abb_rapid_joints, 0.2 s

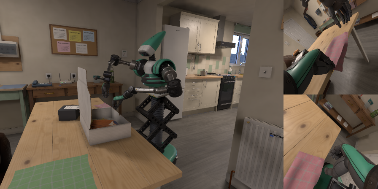R joints 117 29 -121 102 94 -88 155, 473 -132 869, -4 23 -97, 4 -97 -23, 43, tips 15 18 125, 21 76 125, 4 76 125, -13 77 122, -27 78 109. L joints 50 65 -68 128 36 -38 33, 442 98 820, 18 -15 -97, -74 64 -23, 0, tips 13 -49 123, 22 -50 126, 4 -48 126, -13 -47 122, -28 -49 109. Torso joints 221. Base. Camera 837 1292 1205, -46 -87 -21, -89 46 3
T_ROB_R: MoveAbsJ [117.4,29.3,-120.5,102.1,93.7,-88.5,155.0], vmax, fine, tool0;
T_ROB_R: g_MoveTo 43.0;
T_ROB_R: Set_thumb [14.8,18.2,124.6];
T_ROB_R: Set_index [20.9,76.2,125.4];
T_ROB_R: Set_middle [3.6,76.3,125.0];
T_ROB_R: Set_ring [-12.6,76.7,122.0];
T_ROB_R: Set_little [-27.2,77.8,109.0];
T_ROB_L: MoveAbsJ [49.8,65.5,-67.5,128.3,35.9,-37.6,33.0], vmax, fine, tool0;
T_ROB_L: g_MoveTo 0.0;
T_ROB_L: Set_thumb [12.8,-48.5,123.4];
T_ROB_L: Set_index [22.0,-50.0,125.6];
T_ROB_L: Set_middle [3.5,-48.4,126.2];
T_ROB_L: Set_ring [-12.9,-46.6,121.7];
T_ROB_L: Set_little [-27.9,-49.2,109.1];
Set_torso [220.7];
Set_base [0.0,0.0,0.0];

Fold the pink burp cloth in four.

T_ROB_R: MoveAbsJ [118.5,28.7,-121.4,104.0,90.8,-89.1,153.6], vmax, fine, tool0;
T_ROB_R: g_MoveTo 58.4;
T_ROB_R: Set_thumb [14.8,10.1,124.5];
T_ROB_R: Set_index [20.9,83.8,125.4];
T_ROB_R: Set_middle [3.7,83.4,124.9];
T_ROB_R: Set_ring [-12.6,84.4,122.0];
T_ROB_R: Set_little [-26.6,83.0,108.9];
T_ROB_L: MoveAbsJ [49.8,65.4,-67.5,128.3,35.9,-37.7,33.0], vmax, fine, tool0;
T_ROB_L: g_MoveTo 0.4;
T_ROB_L: Set_thumb [20.1,-82.7,103.2];
T_ROB_L: Set_index [17.6,-27.1,113.5];
T_ROB_L: Set_middle [5.1,-35.6,118.9];
T_ROB_L: Set_little [-27.8,-49.1,109.1];
Set_base [-0.1,-0.1,0.0];
